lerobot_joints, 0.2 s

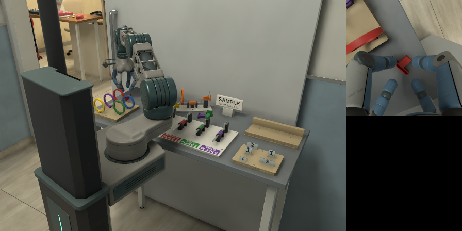R joints -1 -61 56 47 0 78 38, 464 470 65, 0 0 -100, 91 42 0, 45, tips 0 -32 157, 32 0 158, 0 32 157, -33 0 157. Torso joints 574. Base. Camera -541 -725 682, 68 58 -45, 65 -76 1
{"j1.pos": -1.4, "j2.pos": -61.4, "j3.pos": 55.7, "j4.pos": 46.9, "j5.pos": -0.2, "j6.pos": 77.6, "j7.pos": 38.4, "grip.pos": 28, "thumb_x.pos": 0.0, "thumb_y.pos": -32.0, "thumb_z.pos": 157.4, "index_x.pos": 32.4, "index_y.pos": 0.0, "index_z.pos": 157.8, "middle_x.pos": 0.0, "middle_y.pos": 32.2, "middle_z.pos": 157.2, "ring_x.pos": -32.6, "ring_y.pos": 0.0, "ring_z.pos": 157.3, "t1.pos": 574.0, "forward.pos": 0.0, "left.pos": 0.0, "turn_left.pos": 0.0}

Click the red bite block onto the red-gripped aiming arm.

{"j1.pos": -1.2, "j2.pos": -61.8, "j3.pos": 56.1, "j4.pos": 47.3, "j5.pos": -0.1, "j6.pos": 76.9, "j7.pos": 38.3, "grip.pos": 28, "thumb_x.pos": 0.0, "thumb_y.pos": -32.9, "thumb_z.pos": 157.0, "index_x.pos": 32.8, "index_y.pos": 0.0, "index_z.pos": 158.0, "middle_x.pos": 0.0, "middle_y.pos": 32.3, "middle_z.pos": 157.2, "ring_x.pos": -32.3, "ring_y.pos": 0.0, "ring_z.pos": 157.2, "t1.pos": 574.0, "forward.pos": 0.1, "left.pos": 0.0, "turn_left.pos": 0.0}
